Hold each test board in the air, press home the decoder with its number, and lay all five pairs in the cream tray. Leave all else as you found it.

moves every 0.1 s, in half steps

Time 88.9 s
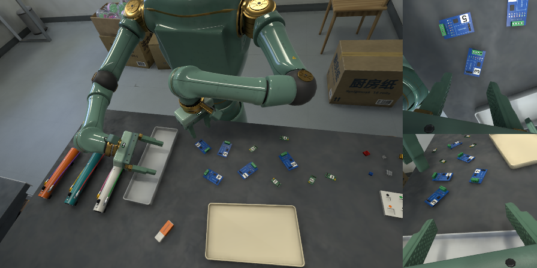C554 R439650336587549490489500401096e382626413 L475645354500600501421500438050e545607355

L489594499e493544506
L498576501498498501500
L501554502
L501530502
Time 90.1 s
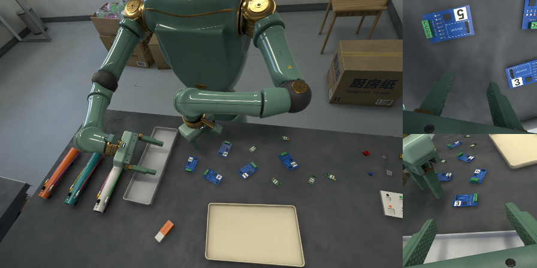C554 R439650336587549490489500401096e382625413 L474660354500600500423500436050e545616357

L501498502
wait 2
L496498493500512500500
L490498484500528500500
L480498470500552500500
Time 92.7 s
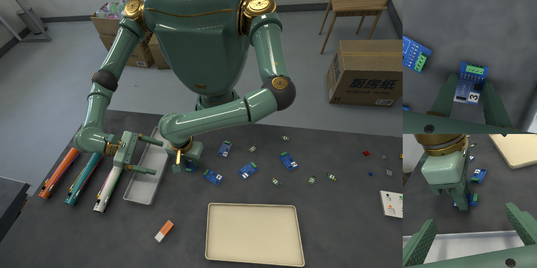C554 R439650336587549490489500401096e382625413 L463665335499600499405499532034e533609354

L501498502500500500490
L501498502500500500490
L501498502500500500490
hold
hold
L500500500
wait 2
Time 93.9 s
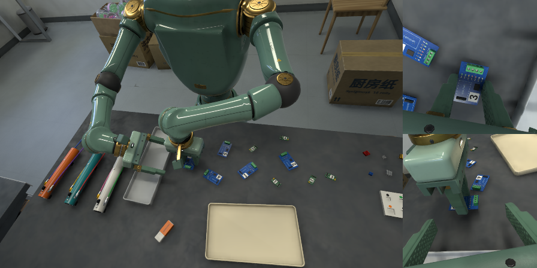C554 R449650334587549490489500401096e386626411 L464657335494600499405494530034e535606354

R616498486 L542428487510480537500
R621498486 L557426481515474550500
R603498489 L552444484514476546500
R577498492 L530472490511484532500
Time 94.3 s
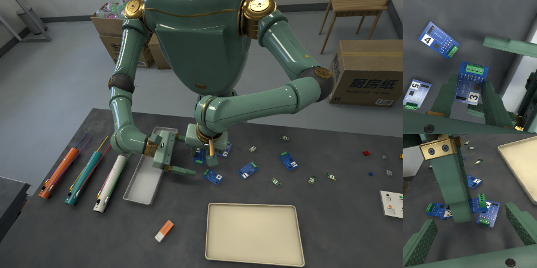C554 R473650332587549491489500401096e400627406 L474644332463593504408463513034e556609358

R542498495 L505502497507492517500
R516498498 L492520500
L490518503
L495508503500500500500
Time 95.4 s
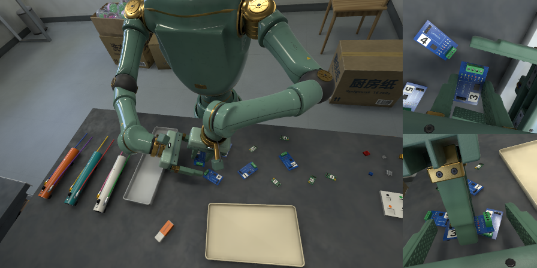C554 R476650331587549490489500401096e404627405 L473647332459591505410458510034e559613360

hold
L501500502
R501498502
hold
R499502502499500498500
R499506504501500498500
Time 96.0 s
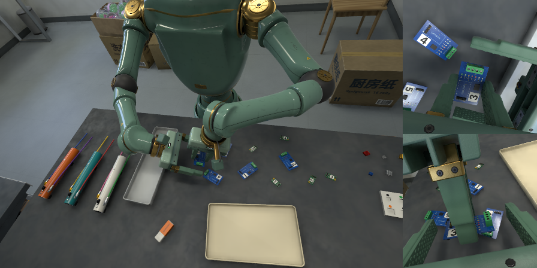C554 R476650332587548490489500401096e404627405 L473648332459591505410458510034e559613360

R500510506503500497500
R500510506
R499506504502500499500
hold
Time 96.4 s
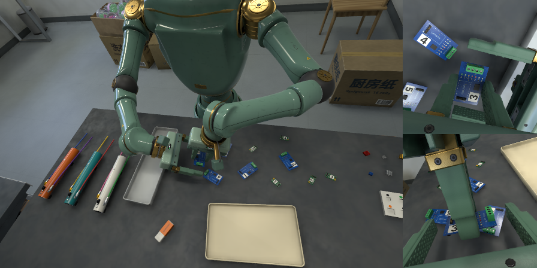C554 R476652333588547491489502401096e403629406 L473648332459591505410458510034e559613360

hold
R501500502500500500460
R501500502500500500460
R501498502500500500460
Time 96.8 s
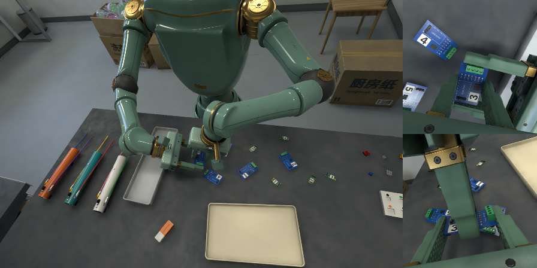C554 R476652333588547491489502401059e404629406 L473648332459591505410458510034e559613360

R501498502500500500460
R501498502499500498490 L500498500500500500512
R501498502499500498490
R500498500500500500490
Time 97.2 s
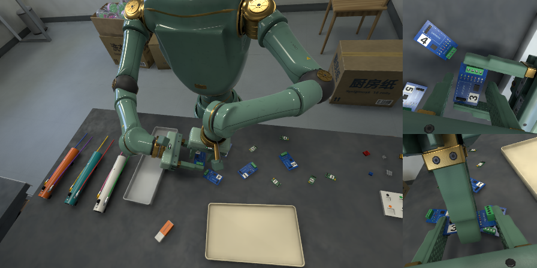C554 R476652333588547491489502401059e403629406 L473647332459591505410458510046e559613360

hold
R501498502
hold
hold
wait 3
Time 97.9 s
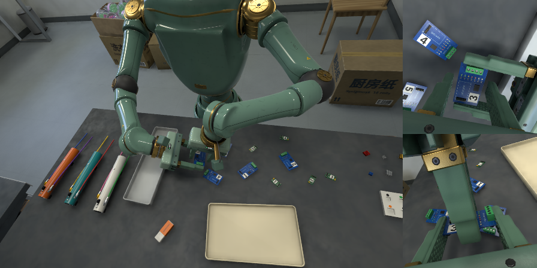C554 R476652333588547491489502401059e403629406 L473647332459591505410458510046e559613360

L508486500
L520472499500498500482
L540468495503492497500
L562476492506484492500
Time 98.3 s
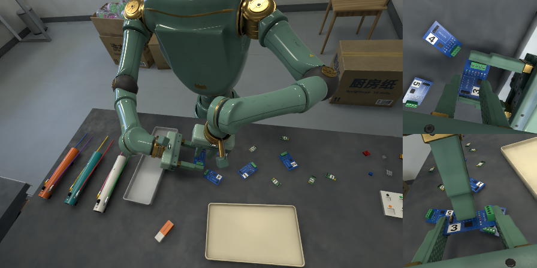C554 R476652333588547491489502401059e403629406 L478643331459591505409459507028e562610361

L589488485509474487500
L613500482512466482500
L627512481511460480500
L631522480511458478500
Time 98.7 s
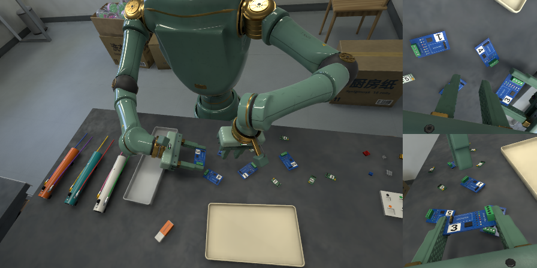C554 R476652333588547491489502401059e403629406 L500643328468595503407469482028e575606367

L634530481511456478500
L634534481509456479500
L633534479507456480500
L633534479505456480500
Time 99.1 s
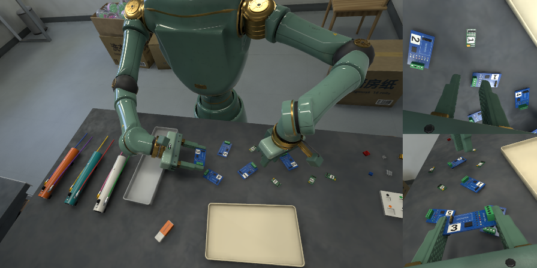C554 R476652333588547491489502401059e403629406 L529650324481598502414484451028e587604376

L636534480505456480500
L634534481503456481500
L625532481501458481500
L613530482499462482500
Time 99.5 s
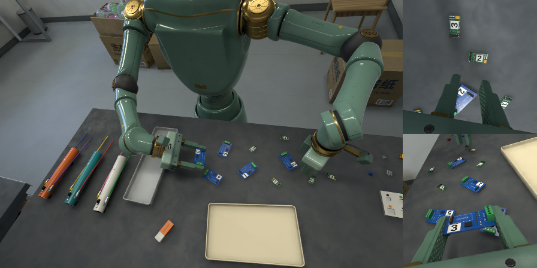C554 R476652333588547491489502401059e403629406 L557657320493600501433496426028e593603383

L584522488498472486500
L554514492499482490500
L526506495
L508502498499498498500
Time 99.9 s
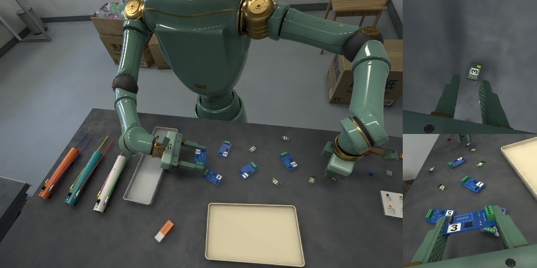C554 R476652333588547491489502401059e403629406 L570660318500600501445500416028e595603385

L500500500
hold
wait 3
L499500502
hold
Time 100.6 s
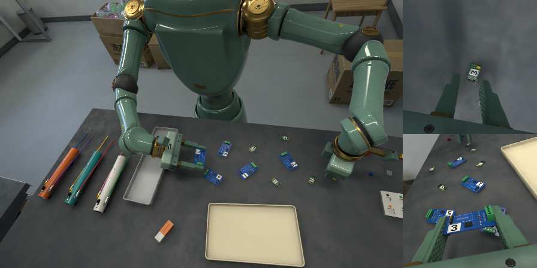C554 R476652333588547491489502401059e403629406 L570661318500600500445500416028e595603385

hold
hold
L499508498498502501500
L499516496496502501500
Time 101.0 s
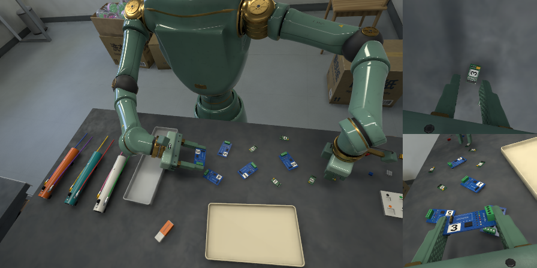C554 R476652333588547491489502401059e403629406 L570662317500600499445499417028e595604385

L499520496496504501500
L499518496
L499512498
L500504500
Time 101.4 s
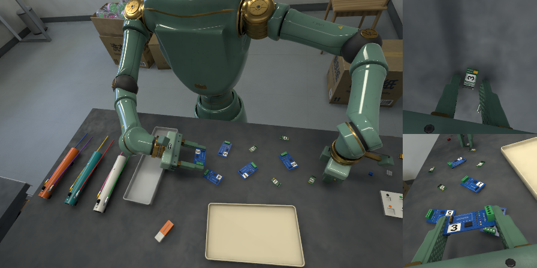C554 R476652333588547491489502401059e403629406 L570665317500600498443498418028e594605385

hold
hold
L501500502500500500472
hold
hold
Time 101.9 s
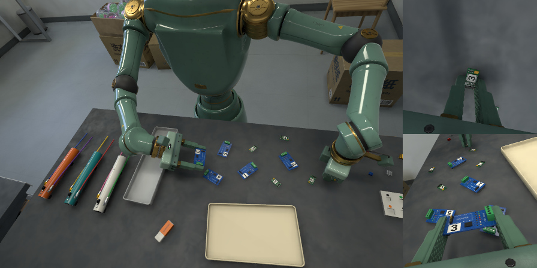C554 R476652333588547491489502401059e403629406 L570665317499600498443498418015e595605385

hold
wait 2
L502484499
L500468500
L486456504498504501500
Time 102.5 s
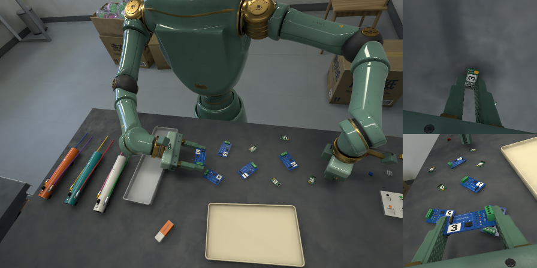C554 R476652333588547491489502401059e403629406 L570661317499600498443498418015e595604385

L469456508499510502500
L440464514502522508500
L408472520504532514500
L385474527502538516500
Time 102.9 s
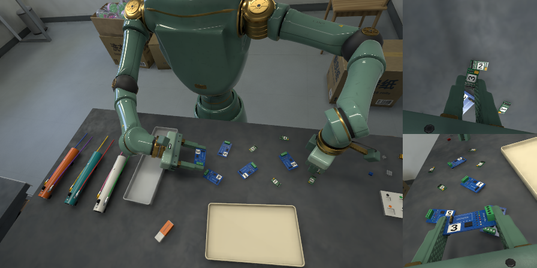C554 R476652333588547491489502401059e403629406 L555654320493600499429494429015e594603384

L373472530500542516500
L368470531499544519500
L368470531497544521500
L369472531495544520500
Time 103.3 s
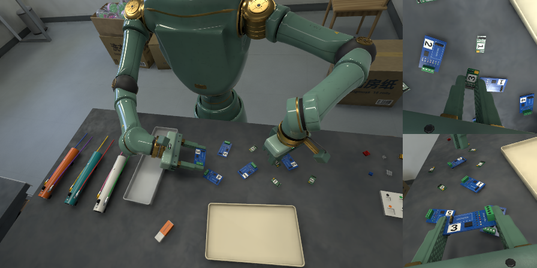C554 R476652333588547491489502401059e403629406 L526648326480598501412483456015e588605377

L369470531495544520500
L368472531493544520500
L368474531491544521500
L371480530489542522500
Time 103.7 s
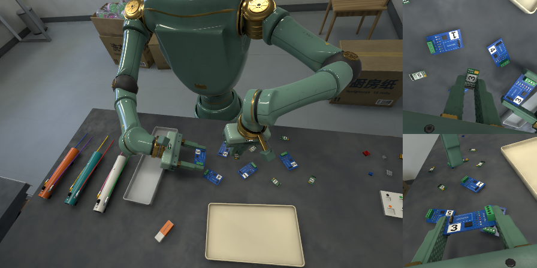C554 R476652333588547491489502401059e403629406 L498642332468595504406469488015e576608368

L377488529489538522500
L397504525492530517500
L422514519493522512500e458514482
L455516510496512507500
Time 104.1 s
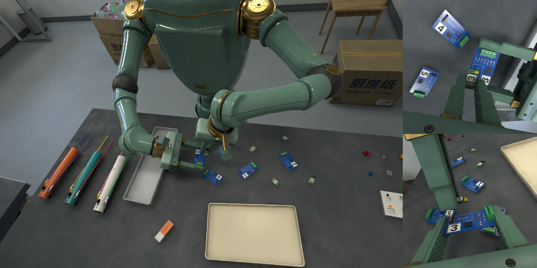C554 R476652333588547491489502401059e403629406 L478644336460591506409460510015e564611362

L480512503
L494508502501500502500
hold
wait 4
L502500501
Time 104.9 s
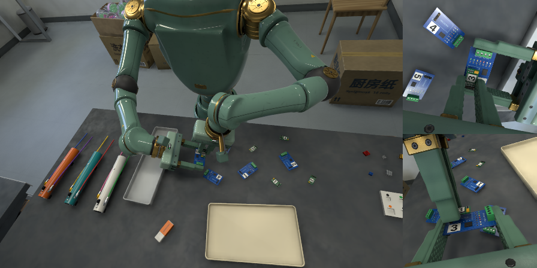C554 R476652333588547491489502401059e403629406 L477645336459591506410458510015e563612361

hold
hold
hold
L498500501
L496504501498500499500
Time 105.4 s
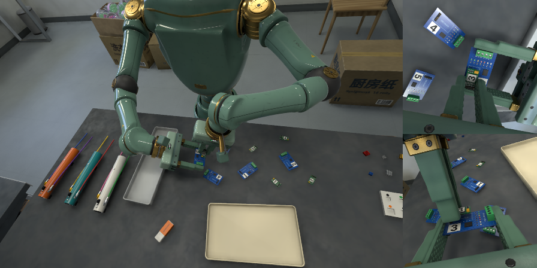C554 R476652333588547491489502401059e403629406 L477645336459591506410459510015e563612361

L497506503
L497506503
L498506501
L498504501
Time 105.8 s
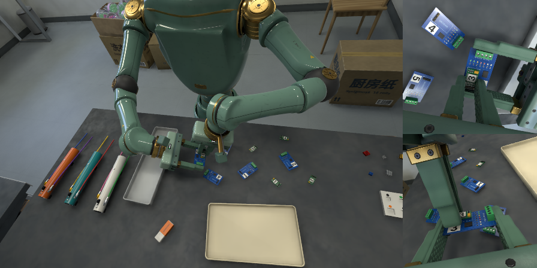C554 R476652333588547491489502401059e403629406 L476647336459591505409459510015e563613361

hold
hold
L499506502
L497510503
L492516502
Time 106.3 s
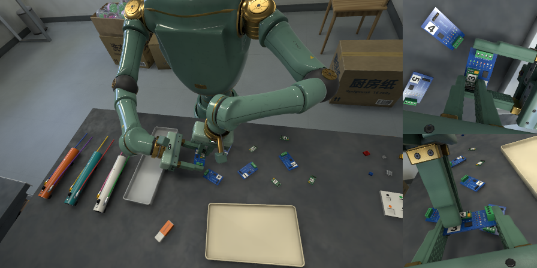C554 R476652333587548491489502401059e403629406 L476647336459591505409459510015e562614361

L490520503
L491522505
L493520504
L495518503
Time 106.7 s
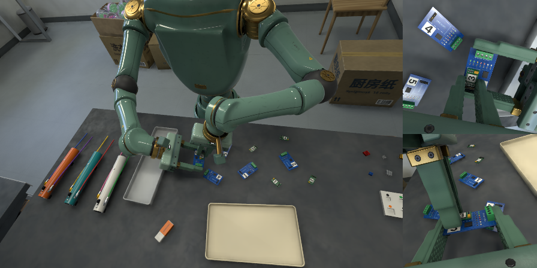C554 R475654333587549491489501401059e403629406 L475649336459591505409459510015e562614361

hold
L499510504
L501502504
L505492503
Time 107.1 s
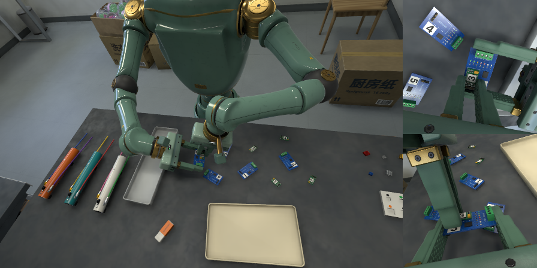C554 R476653333587549491489502401059e403629406 L475648336460591505409459510015e562614361

L506488500
L504490501
L502494501
hold
hold
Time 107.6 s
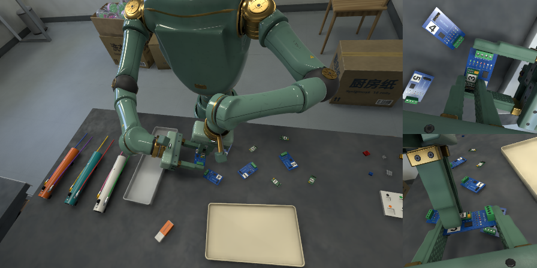C554 R476651333588548491489502401059e403629406 L476647336460592505409460510015e562613361

R498502501499500498523
hold
hold
R501498502
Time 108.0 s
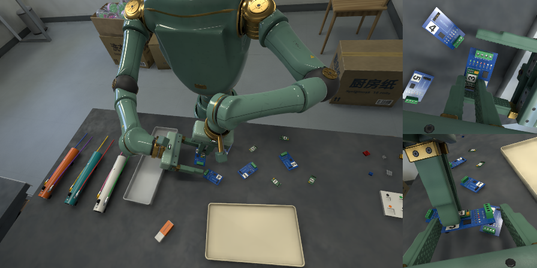C554 R476652333588547491489502401082e404629406 L476646336459591505409459510015e563613361

L506492498
L514478496
L527474485499500496500
L545478467500500492500
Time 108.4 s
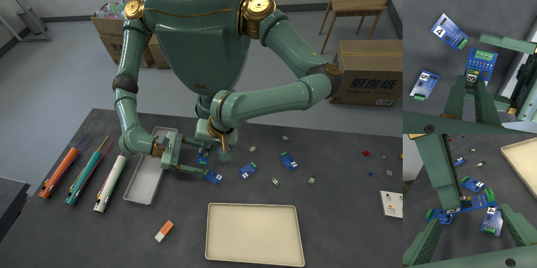C554 R476652333588547491489502401082e403629406 L481643334461592505409461511015e564611362

L566490445498498486500
L584502428497498480500
L596516417498498476500
L599528412497498474500
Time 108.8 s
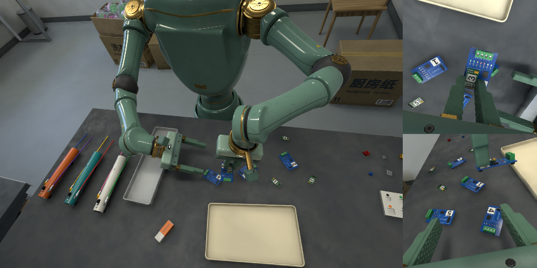C554 R476652333588547491489502401082e403629406 L499644318475597504404474509015e567605362

L600536411495500472500
L600542411495500472500
L599544414495498474500
L594542417496498476500
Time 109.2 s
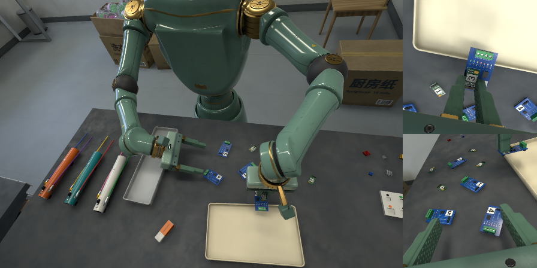C554 R476652333588547491489502401082e403629406 L521653300492600502401492509015e563602360

L578536429494500479500
L559526449495500483500
L533514470495500489500
L513504488
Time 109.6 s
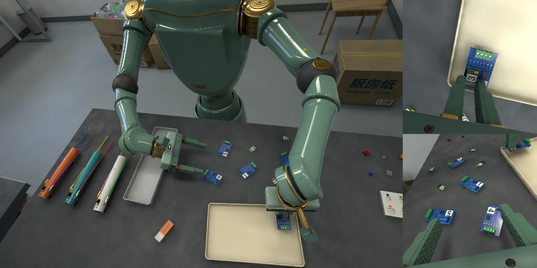C554 R476652333588547491489502401082e403629406 L532658290502600500400502508015e556602357

hold
L500500500
hold
hold
hold
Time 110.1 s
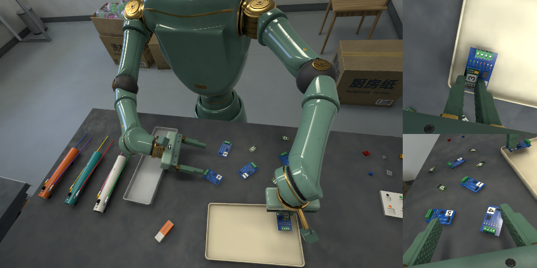C554 R476652333588547491489502401082e403629406 L532659290503600500400503508015e556602357

L499506502
L498514501501500502500
L500520500
L501522502
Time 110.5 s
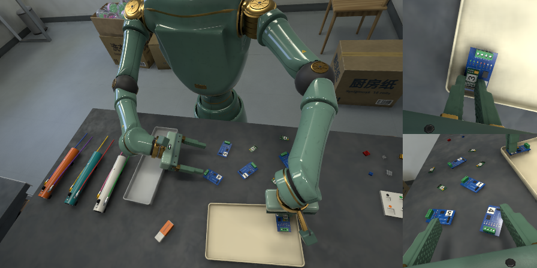C554 R476652333588547491489502401082e403629406 L532662290502600500400502509015e556604357

L501516502
L501508502
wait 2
L501504502
L501502502
L501500502
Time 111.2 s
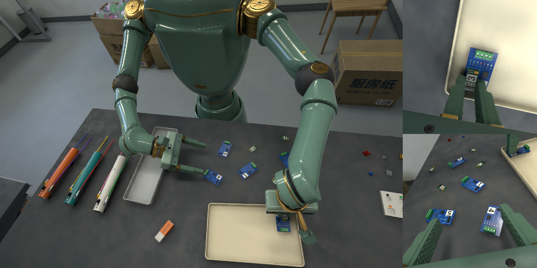C554 R476652333588547491489502401082e403629406 L532663290502600500400502509015e556605357

L500500500500500500510
L500500500500500500506
hold
hold
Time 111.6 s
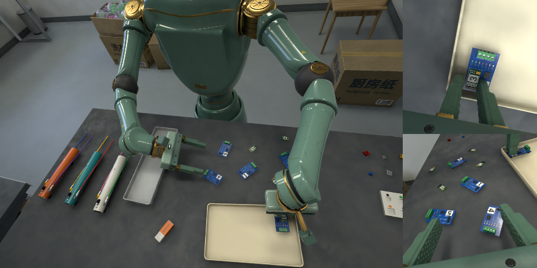C554 R476652333588547491489502401082e403629406 L532663290502600500400502509021e556605357

hold
hold
L501486502
L501470502500502500529
L505460509500514500500
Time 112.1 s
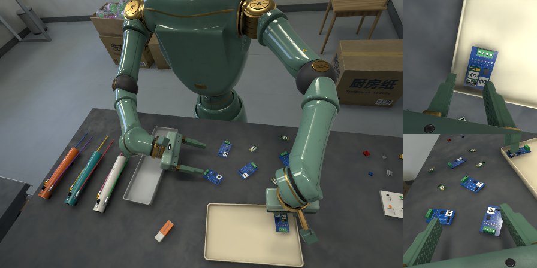C554 R476652333588547491489502401082e403629406 L532659290502600500401502510050e556603357

L507464519502532499500
L511476532502558501500
L514492544502580501500
L518498551502592501500
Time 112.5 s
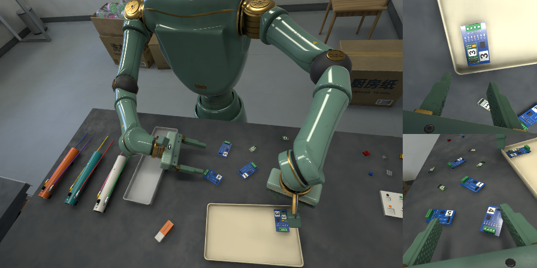C554 R476652333588547491489502401082e403629406 L534655297502600499416502555050e565600361

L517498556505600503500
L517500556505602503500
L517502556505602503500
L519504557505602503500
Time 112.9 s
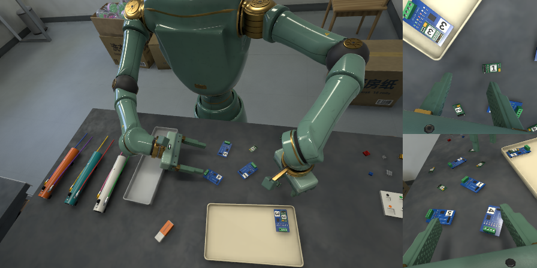C554 R476652333588547491489502401082e403629406 L537656308501600499467501594050e577598367

L519506557503602503500
L517508557503602503500
L517508557504602501500
L519508557504602501500
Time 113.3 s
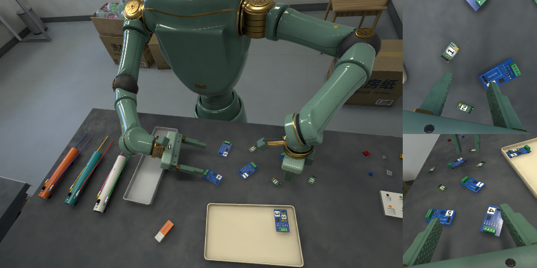C554 R476652333588547491489502401082e403629406 L541658321501600500550500587050e586597375

L518508553502600501500
L515508548502588501500
L513506540502572501500
L509504527502544501500
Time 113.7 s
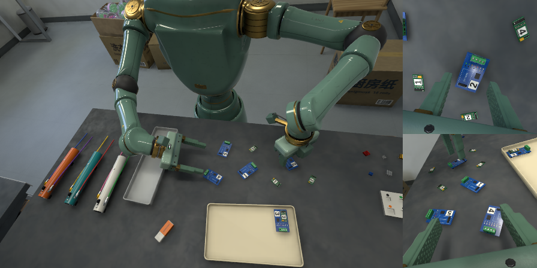C554 R476652333588547491489502401082e403629406 L544659331500600499590500543050e593598382

L504502514502522501500
L502500506
L501500502500502500500
hold
hold
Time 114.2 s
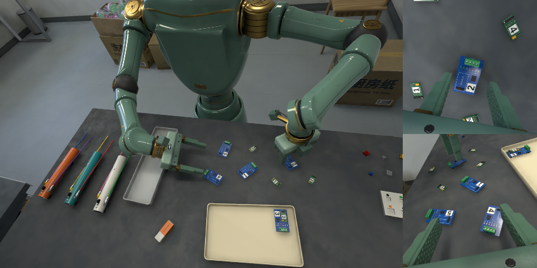C554 R476652333588547491489502401082e403629406 L544660332500600500593500537050e594598383

L500508500500500500500
L498518501498502501500
L498526499499502502500
L498526499499502502500
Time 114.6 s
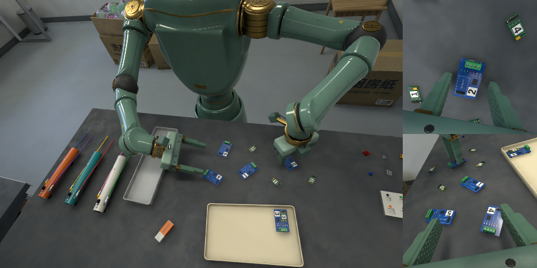C554 R476652333588547491489502401082e403629406 L544663331499600499593501536050e593599383

L498516501
L499506502
L501500502
hold
